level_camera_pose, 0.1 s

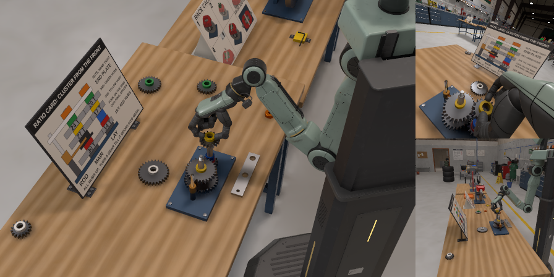R 6 1315 1175, -4 95 -31, -99 0 13, 15, tips 23 32 129, 23 79 131, 8 55 76, -13 51 68. Base. Camera 1464, 0 75 67, 100 0 0
R501829544496595469401500513015t500500500i500500500m500500500r500500500 B500500500

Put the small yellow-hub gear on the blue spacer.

R502833544496595469401500513000t502515493i503484492r500499500
